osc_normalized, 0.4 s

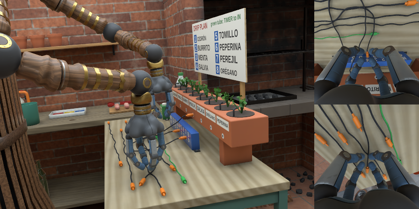R 497 -359 43, 0 0 -100, 27 -96 0, 23, tips 0 -21 179, 22 0 179, 0 22 179, -21 0 179. L 627 -8 127, 7 0 -100, -66 75 -5, 26, tips 0 23 179, 23 0 179, 0 -22 179, -23 0 179. Base. Camera 402 -1271 434, 15 97 -20, 98 -17 -9

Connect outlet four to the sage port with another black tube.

[-0.061, -0.143, -0.058, 0.001, 0.001, -0.012, 0.89, 0.000, 0.031, -0.016, -0.048, 0.000, -0.025, 0.000, -0.048, -0.025, 0.044, 0.000, -0.022, 0.000, 0.000, 0.000, 0.000, 0.000, 0.000, 0.74, 0.000, 0.000, 0.000, 0.000, 0.000, 0.000, 0.000, 0.000, 0.000, 0.000, 0.000, 0.000, 0.000, 0.000, 0.000]
